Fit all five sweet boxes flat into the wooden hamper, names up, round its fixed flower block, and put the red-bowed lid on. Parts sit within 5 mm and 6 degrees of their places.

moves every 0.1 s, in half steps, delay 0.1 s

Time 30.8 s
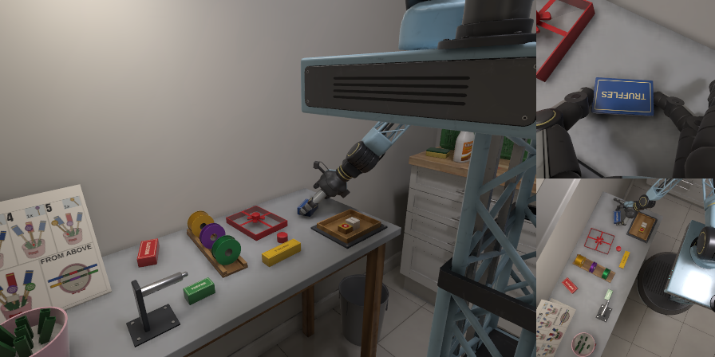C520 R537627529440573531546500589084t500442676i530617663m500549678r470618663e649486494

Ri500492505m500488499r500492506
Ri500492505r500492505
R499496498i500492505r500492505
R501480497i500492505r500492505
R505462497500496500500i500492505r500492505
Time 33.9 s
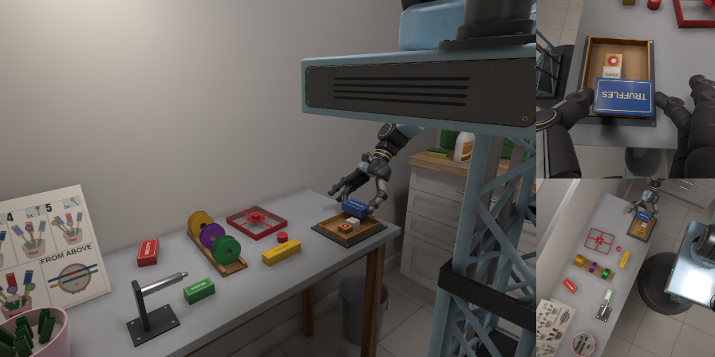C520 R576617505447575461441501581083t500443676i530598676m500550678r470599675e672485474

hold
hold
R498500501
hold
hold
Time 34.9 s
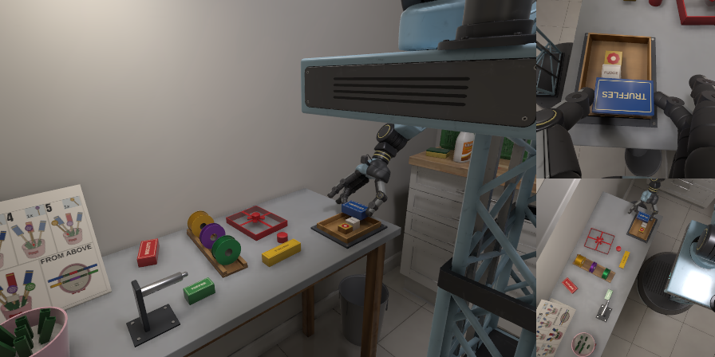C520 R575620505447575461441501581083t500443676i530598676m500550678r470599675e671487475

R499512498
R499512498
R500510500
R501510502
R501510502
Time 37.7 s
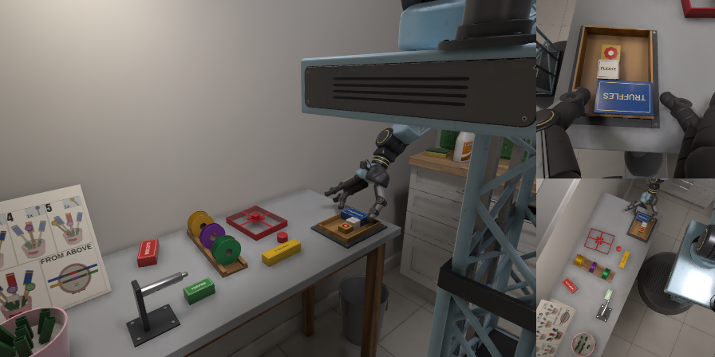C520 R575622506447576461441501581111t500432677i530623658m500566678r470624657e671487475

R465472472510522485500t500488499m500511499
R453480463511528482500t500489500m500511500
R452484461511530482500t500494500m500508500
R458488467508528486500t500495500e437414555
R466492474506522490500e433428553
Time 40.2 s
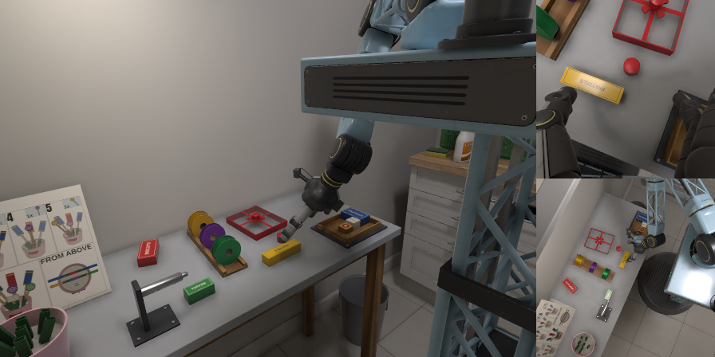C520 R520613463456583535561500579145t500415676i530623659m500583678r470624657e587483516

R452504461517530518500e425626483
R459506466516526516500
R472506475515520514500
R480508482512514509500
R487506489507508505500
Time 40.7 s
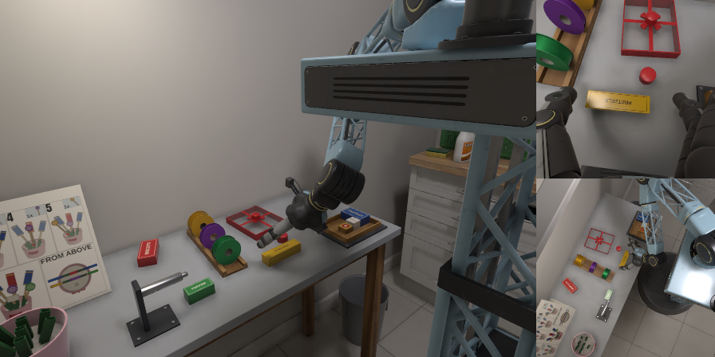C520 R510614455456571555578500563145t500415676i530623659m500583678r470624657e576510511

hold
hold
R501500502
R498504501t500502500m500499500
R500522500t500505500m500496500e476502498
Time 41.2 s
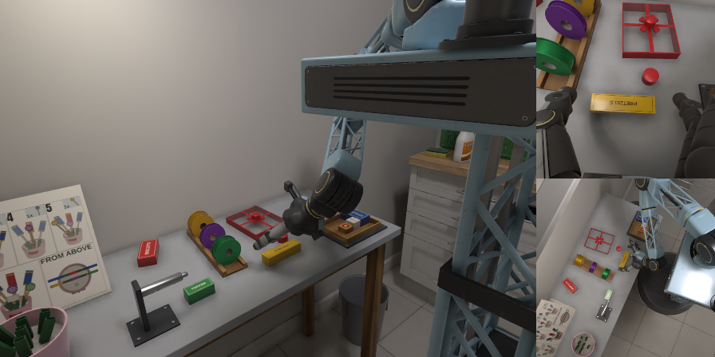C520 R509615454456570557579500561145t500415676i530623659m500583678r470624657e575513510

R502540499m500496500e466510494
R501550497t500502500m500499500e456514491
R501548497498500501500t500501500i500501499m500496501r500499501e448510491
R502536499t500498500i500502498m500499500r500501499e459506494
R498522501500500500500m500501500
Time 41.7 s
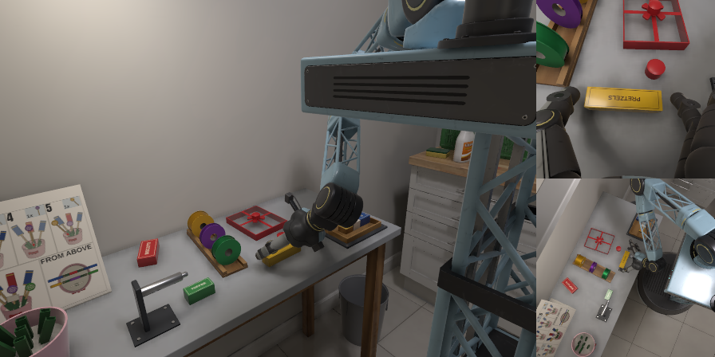C520 R509625454456569557579501561135t500419676i530623659m500578679r470624658e564515508

R500510500t500503501i500501499m500496501r500499501
Rt500501499i500502498m500500499r500500499
Rt500502500m500499500r500499500
Rt500505501i500501499m500494501r500497503
Rt500502499i500503497m500499499r500501499
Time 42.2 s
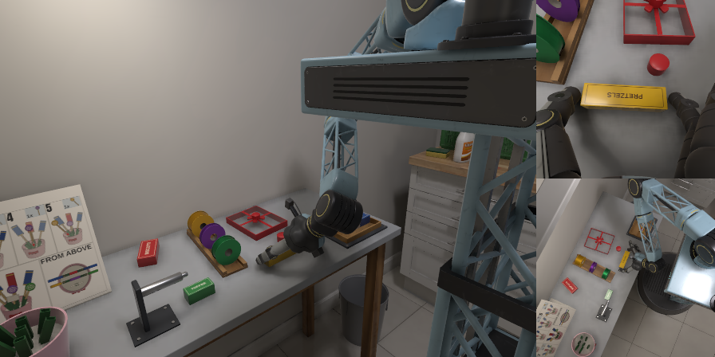C520 R509627454456569557579500561133t500420676i530621660m500577679r470623658e564516508

Rt500505499m500497499
Rt500506499m500496499
Rt500508500
Rt500501500m500495500
Rt500499501m500495501r500505496
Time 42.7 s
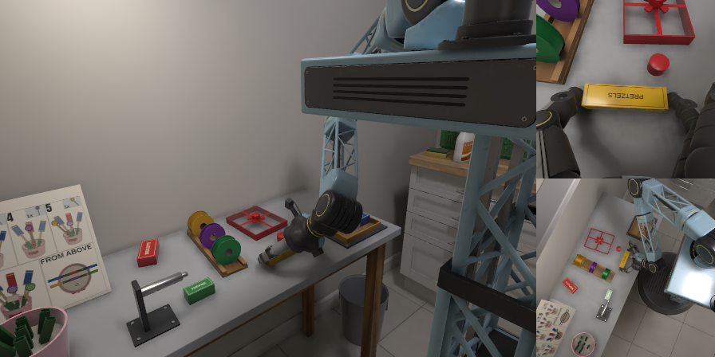C520 R509627454456569557579500561122t500427676i530621661m500572678r470619662e564516508

Rt500502501i500501499m500490502r500502498
Rt500507502i500496503m500487502r500497502
Ri500493506m500489501r500493505
Rt500510501i500493505m500488501r500494505
Ri500495503r500497502
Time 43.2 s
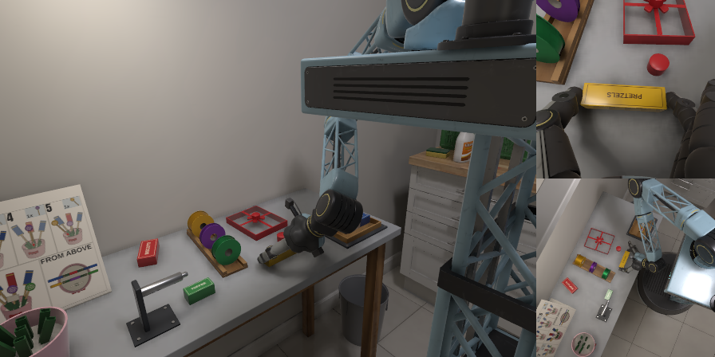C520 R509627454456569557579500561119t500426677i530614666m500569679r470611668e564516508

Ri500496503r500499501
Ri500493504r500498501
R500496500t500508501m500487501r500496502
R501480502i500497502
R503462510i500495502r500495503
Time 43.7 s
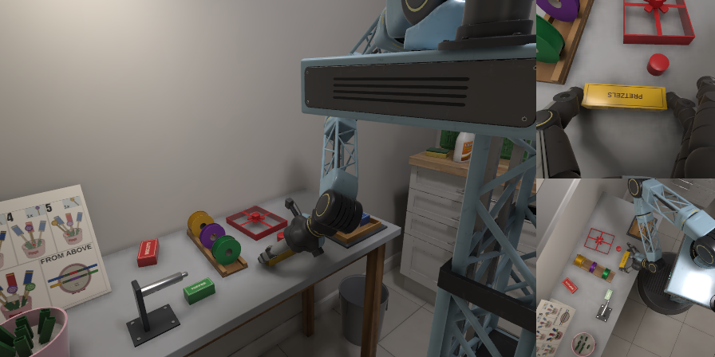C520 R509627454456569557579500561118t500427676i530604672m500569679r470607670e564515508

R517450534r500494504
R533448557
R556454572i500495502r500497502
R575464572i500495502r500500499
R588474564
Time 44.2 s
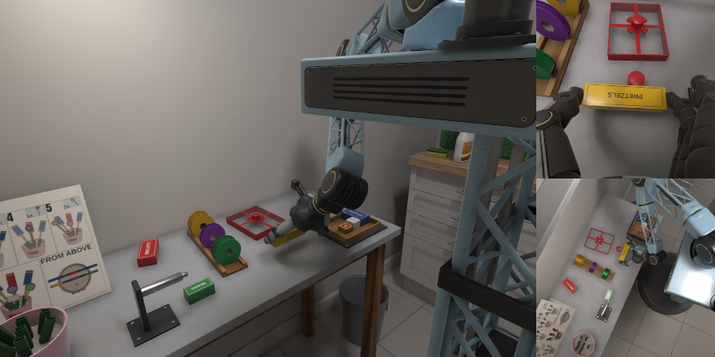C520 R517615466456569557579500561118t500427676i530598675m500569679r470601674e575494515

R596480553500502500500r500500499
R604484539r500496502
R608486530r500494503
R610488522
R611492516
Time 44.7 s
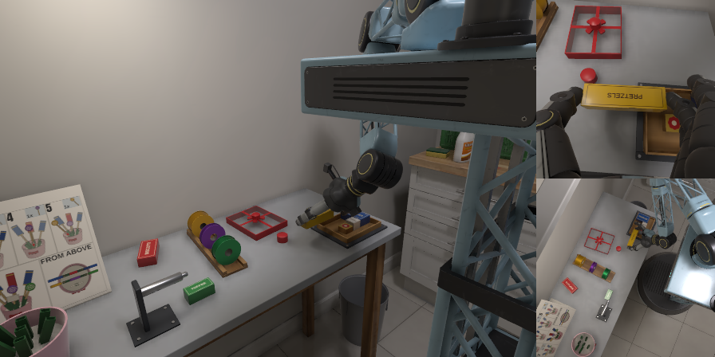C520 R541610476456569557580501561118t500427676i530595676m500569679r470598675e592481516

R611498516
R610504522499502498500e565470488
R599514528e554474489
R585524531e542488489
R560532523500502500500
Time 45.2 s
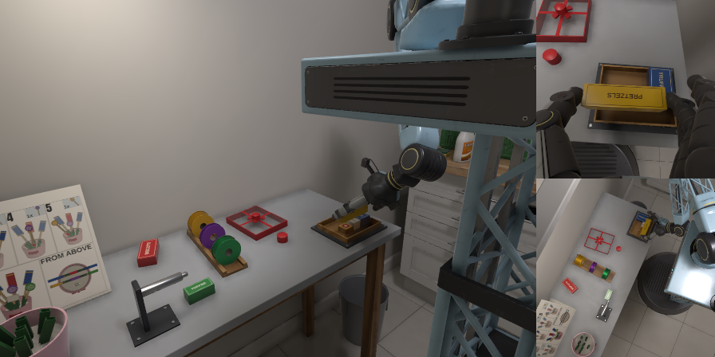C520 R571611482457570557580501560118t500427676i530595676m500569679r470596676e612472512

R533532513
R512522505
hold
hold
hold
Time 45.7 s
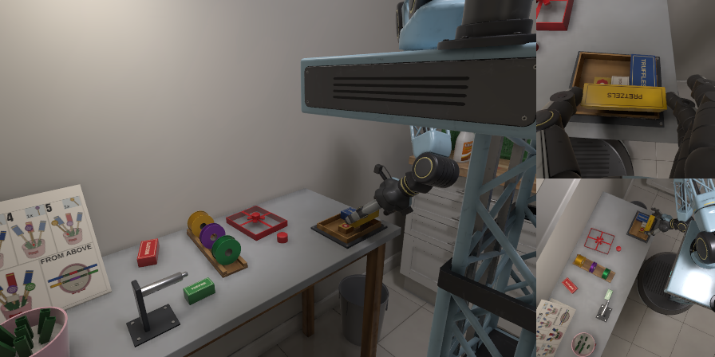C520 R578617485457569558580501559118t500427676i530595676m500569679r470596676e615474512

R500500496502502499500
R499502491
R499504491
R500506496
hold
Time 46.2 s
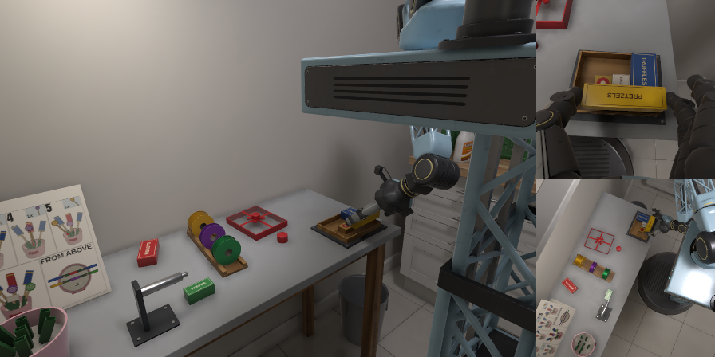C520 R577618484458569558581500559118t500427676i530595676m500569679r470596676e615477511

R500502500
hold
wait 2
R500504500
R500508500500502500500
R498510501
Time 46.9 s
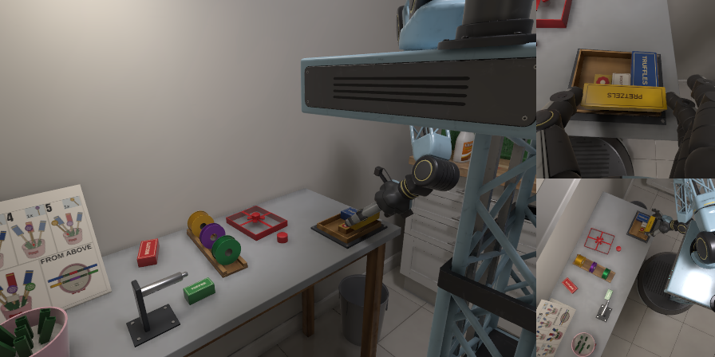C520 R577619484458569559581500558118t500427676i530595676m500569679r470596676e615478511

R497510502
R497512502
R498512501
R500512500
R502510499
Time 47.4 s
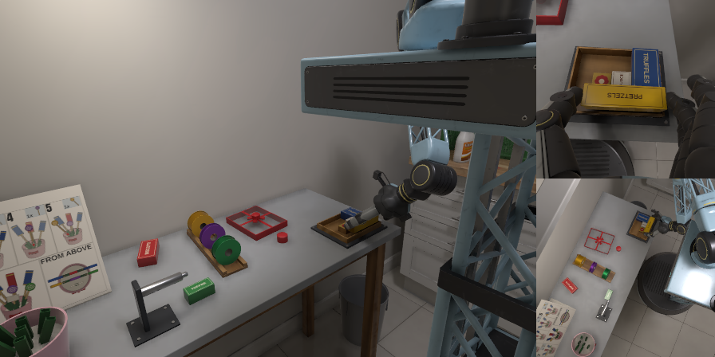C520 R577622484458569559581500558118t500427676i530595676m500569679r470596676e615481511

R503510501
R503510501
R503512501
R503510501
R503506501
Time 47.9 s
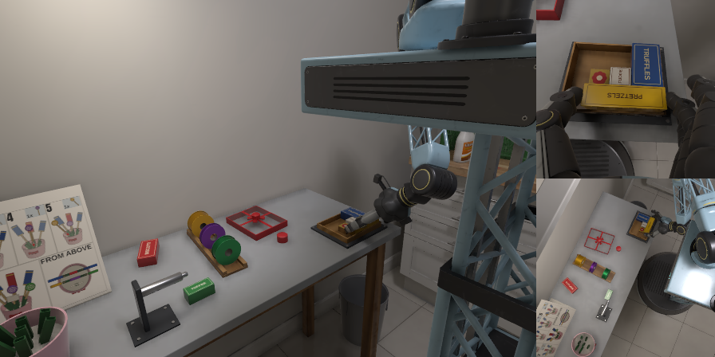C520 R578625484458569559581500558118t500427676i530595676m500569679r470596676e616483511

hold
R499500498
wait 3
Rt500504501m500494501
Rt500499500m500500501
Rm500501500
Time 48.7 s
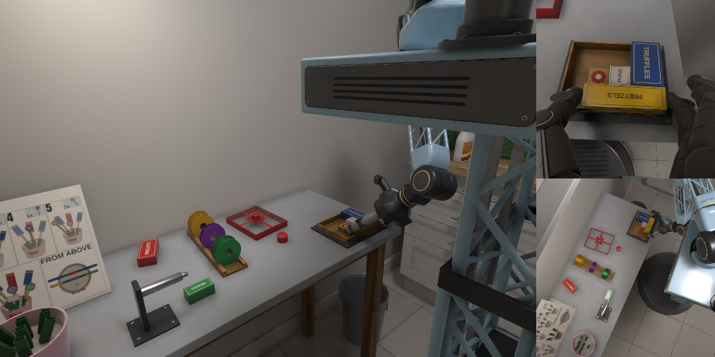C520 R578625484458569559582500558119t500426676i530595676m500569679r470596676e616483511

hold
Rt500499500m500500499
Rm500501500
Rt500497501m500502501
Rm500502501
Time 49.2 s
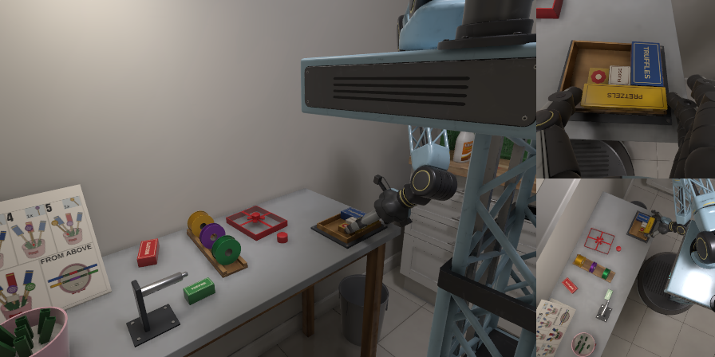C520 R578625484458569559582500558124t500424676i530595676m500572678r470596676e616483511

Rt500498500i500507497m500502500r500507497
Rt500497499i500516492m500505499r500517491
Ri500517490r500520487
Ri500516489r500518487
Ri500515489
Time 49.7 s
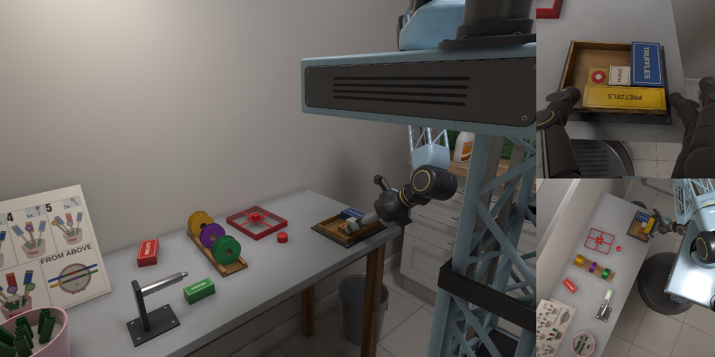C520 R578625484458569559582500558133t500420676i530610668m500577678r470613667e616483511

Rm500501500r500509493
Ri500507495
R500488500t500501500m500497500r500503497
R500468500t500505500i500501499m500493500
R493446508t500508500m500490500e486444508
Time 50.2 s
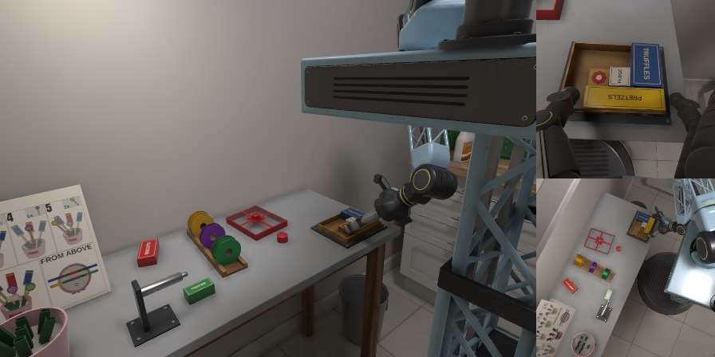C520 R578622484458569559582500558131t500421676i530623659m500575678r470624658e616481511

R481428523503500498500t500510500m500489500
R458422536506502499500t500509500m500489500
R436428544508500502500t500507500m500489500
R416442539509498504500t500506500m500489500
R400454523506498506500t500507500m500489500
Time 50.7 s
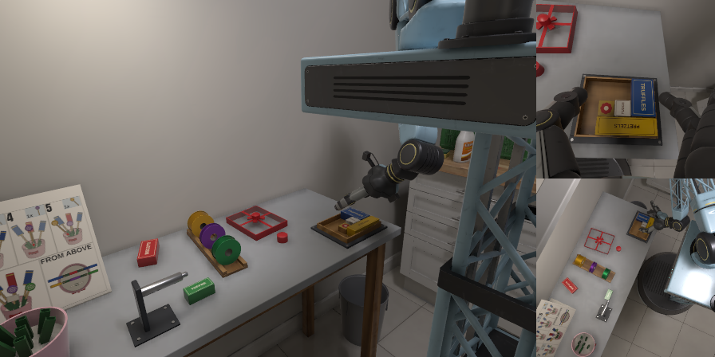C520 R565604493458566562581497558102t500432676i530623659m500558678r470624657e607463513

R391464508502498508500t500508500m500489500e437482511
R390468502503496510500t500509500m500495500e435488512
R390474495502494511500t500510500m500496500
R391476487501492509500t500509500
R391480476499492510500t500509500m500498500
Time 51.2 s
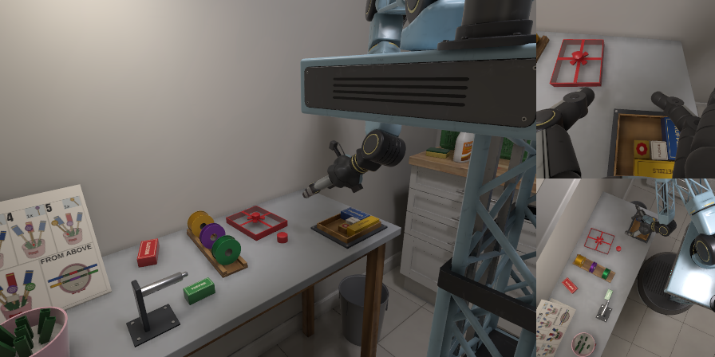C520 R540597494452563561580502560083t500443676i530623659m500549678r470624657e594460515

R390484467497494511500t500499500m500495500r500500501
R394488458494494510500t500502500i500499501m500491499r500496503
R399490450493492508500t500502500i500502498m500501500r500500501e429520502
R402492444492492507500t500502500i500502498m500501500e426522499
R402494439491494505500t500504500m500504501e431530496
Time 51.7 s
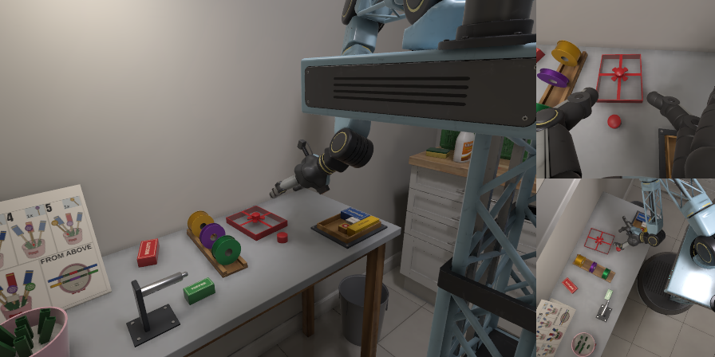C520 R510593482443561555575511565074t500448676i530623659m500545678r470624658e573465517

R404496438491494505500i500503497m500502500r500501499e434534499
R402494444494494506500e429530493
R398494448494496506500e425526490
R394494453496498505500
R394496458
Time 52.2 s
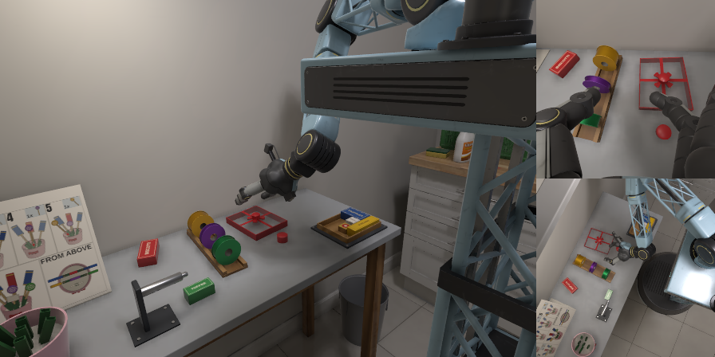C520 R486592469439562550572518567073t500451676i530622659m500547678r470625657e559471515

R393498463499500503500
R390498469498504501500
R387500478500506500500
R385500486502508499500
R384506491503512498500
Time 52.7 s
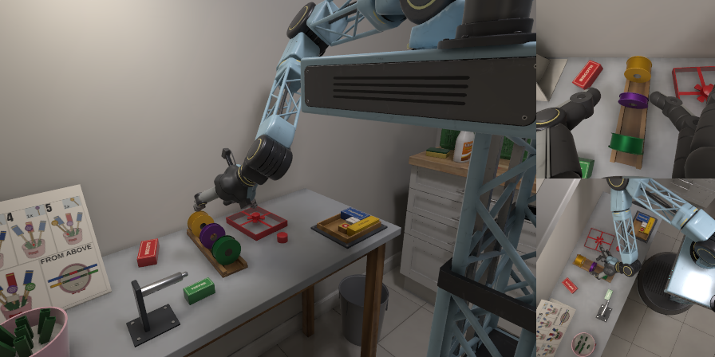C520 R454592461441561552575518564073t500451676i530622659m500547678r470625657e533479508

R384510496503514498500
R385514498502516496500
R388520498503520494500
R392526501502524492500
R396534500502526492500
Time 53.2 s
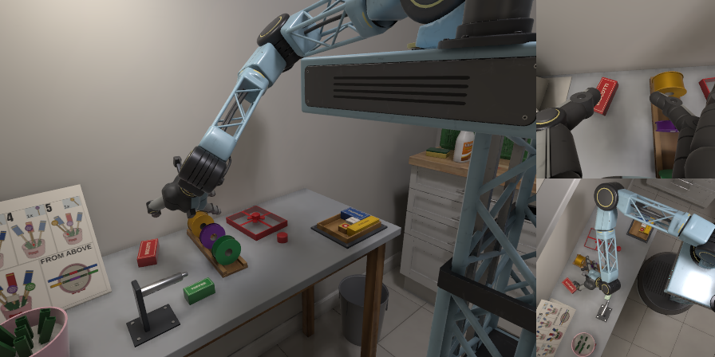C520 R425597461454563563586512550073t500451676i530622659m500547678r470625657e510487495

R403542501503528489500
R417552500502528487500
R432562498502528487500
R456562500503522489500
R482554501503514494500e474552455
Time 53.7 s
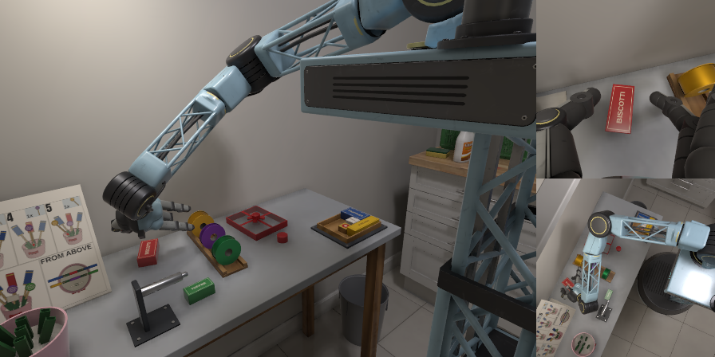C520 R406609461476565572596503529073t500451676i530622659m500547678r470625657e494499480

R498538504502506496500
hold
hold
R503500501
hold
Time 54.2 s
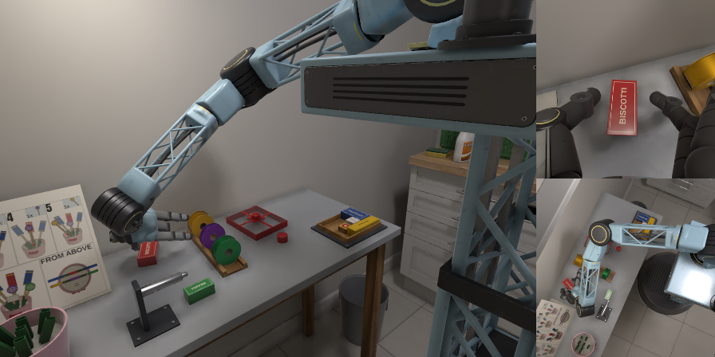C520 R405616461481564574597499525073t500451676i530622659m500547678r470625657e490506473

hold
R500520500t500502500i500502498m500498500
R499542498t500505500m500495500
R501552497501500502500
R499546498t500502500m500497500r500500501
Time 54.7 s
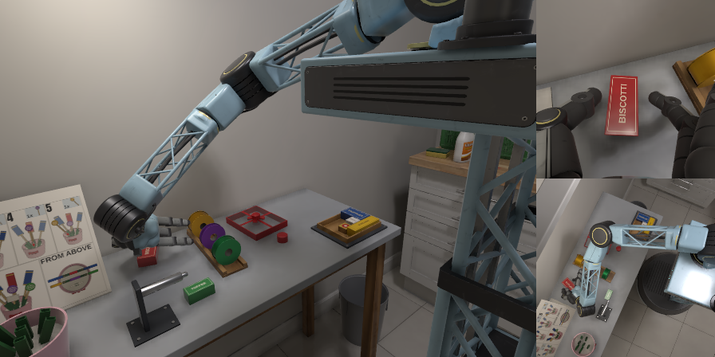C520 R405622461481564574597500525066t500454676i530621660m500543678r470625657e490511471

R501534497t500505499i500501499m500493499r500496504
R500520500t500501500i500504497m500499500r500499501
R501510502t500504499i500503497m500495499r500499501
Rt500500501i500504497m500502500r500503497
Rt500499500
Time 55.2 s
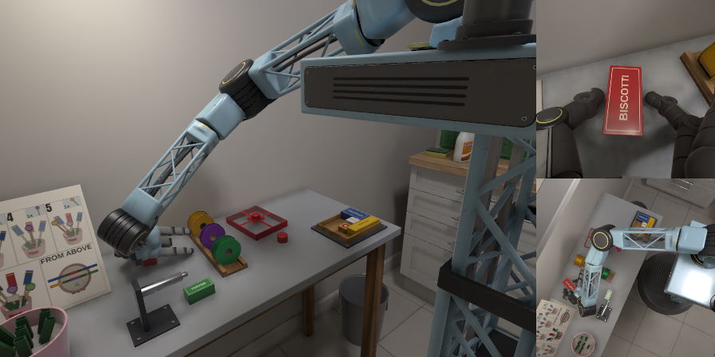C520 R405628461480564574597500525058t500457676i530624658m500539677r470623659e489514469

Rt500499500m500503501
Rt500502500m500499501r500502498
Rt500506500m500494500
Rt500509500m500491500
Rt500505500m500495500
Rt500499500m500495500
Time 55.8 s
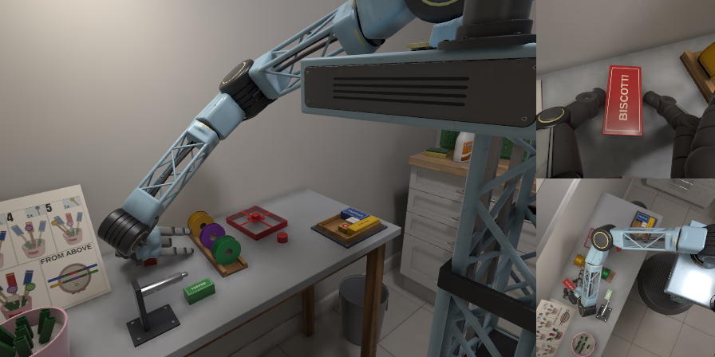C520 R405628461480564574597500525050t500461676i530624658m500535678r470621660e489514469

Rt500502499m500496499
Rt500506499i500498501m500492498r500500499
Rt500510498i500494505m500489497r500496503
Ri500491507r500493506
Rt500509498i500493506m500488497r500494505
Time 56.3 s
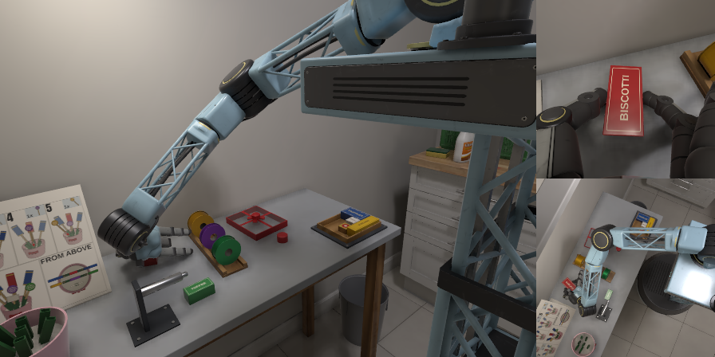C520 R405628461480564574597500525048t500463676i530617664m500534678r470616664e489514469

Ri500495504r500495504
Ri500497502r500494504
hold
R499496498
R496480498499500503500i500498501r500494504
R494458497498498504500i500498501r500493504
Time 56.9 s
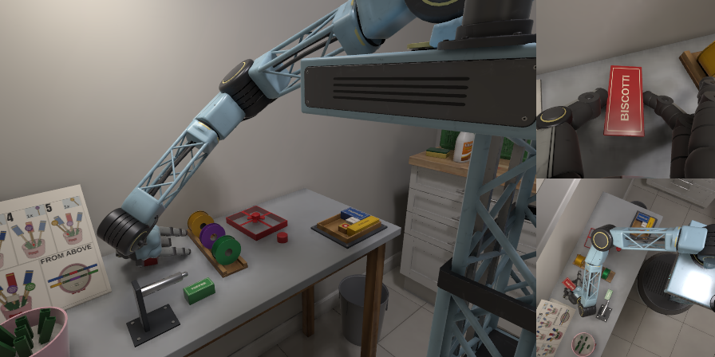C520 R405627461481564574597500525047t500463676i530609670m500534678r470610668e489513469

R488430495494492506500i500497502
R483412491491486508500i500496502r500496502e522440550
R487406489487476505500r500495503
R497412490485470502500
R511426491486466499500i500497502r500496502
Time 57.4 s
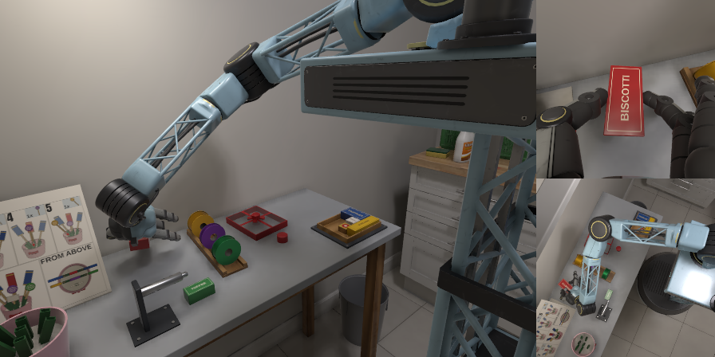C520 R401608458469568566592506538047t500463676i530603673m500534678r470602673e495497482

R523442491487464498500i500496502
R531456494487462498500
R539466496488462495500i500499500r500498500e569444559
R549474497490462494500i500498501r500498501e571450554
R555478496491462496500i500497501r500497501e573450550
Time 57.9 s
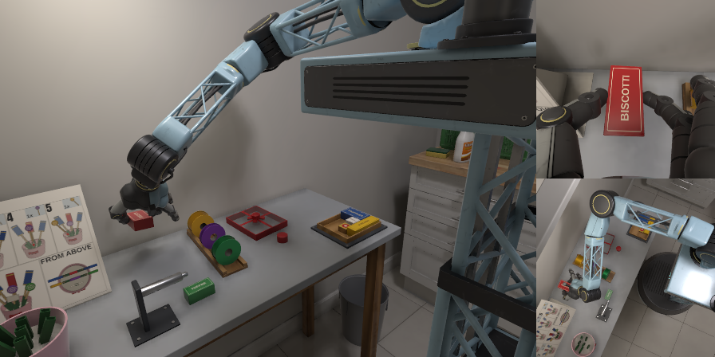C520 R408595456452575545576510564047t500463676i530599675m500534678r470597675e511481497

R561482497493462495500e577448548
R569486499492462493500
R575490502493462495500i500498501r500499500
R583492503493462495500
R592496507494462494500
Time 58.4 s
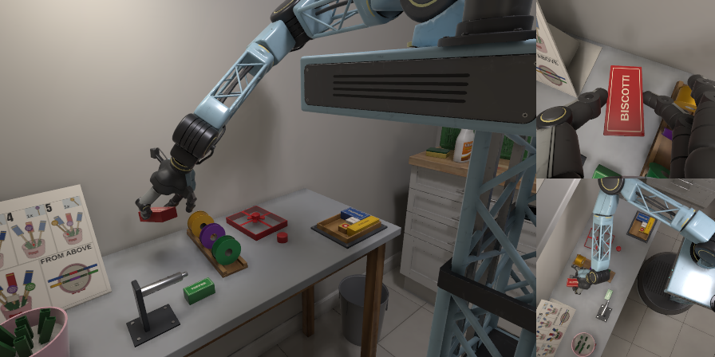C520 R425591455444579523551512585047t500463676i530595676m500534678r470594676e532467508

R598498510494460494500
R605500513494462497500
R610502517494464497500e608458523
R613506520495466499500e608460518
R613506522495466499500e607458512
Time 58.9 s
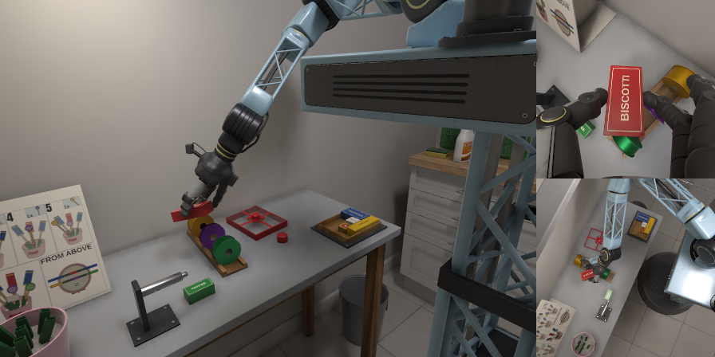C520 R452591457442582500521515597047t500463676i530594677m500534678r470594676e558455514

R610508526497468499500
R609510529497472499500
R610510533497474502500
R609510536497474502500
R607512537498476504500
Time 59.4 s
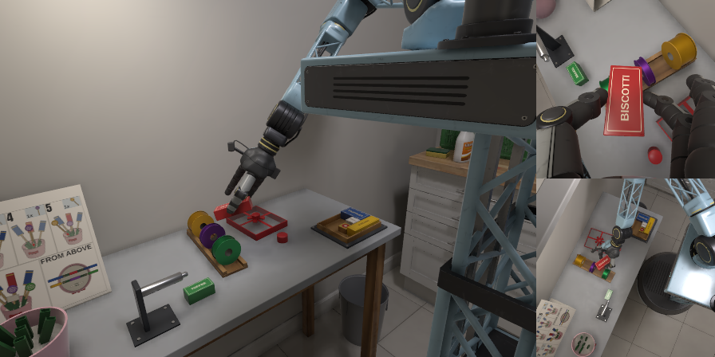C520 R480593463443581483495517598047t500463676i530594677m500534678r470594676e586449515

R607512540499478505500
R606514542500478507500
R605514545500478507500
R602516545501478509500
R601518546502480511500
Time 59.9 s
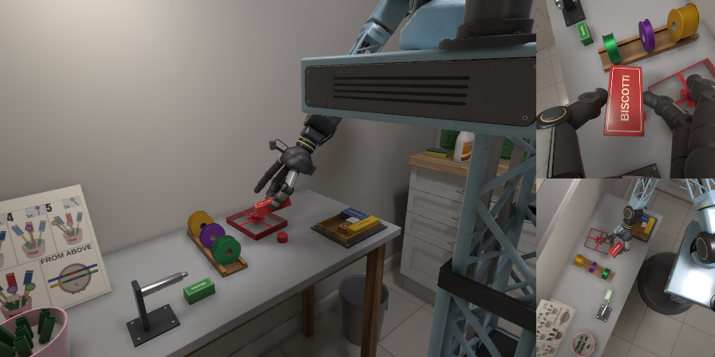C520 R508596473443577471474516595047t500463676i530594677m500534678r470594676e616450509

R602520547500480512500
R602522547501480513500
R598526549503480512500
R596530546504480514500
R594534547504480514500
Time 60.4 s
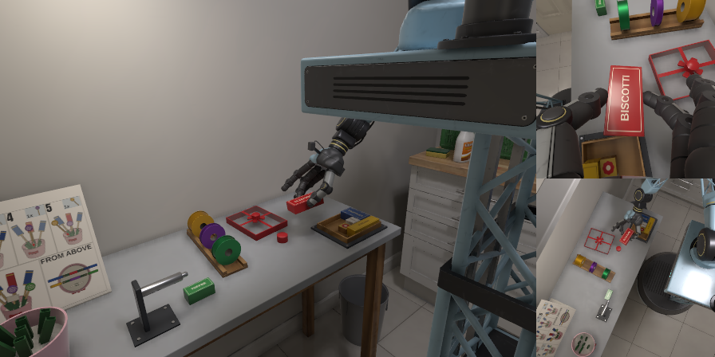C520 R534601485441571462455510589047t500463676i530594677m500534678r470594676e643460498

R593540545504482514500
R582546542504484514500
R570552536503486512500
R544550523
R523544512501496502500
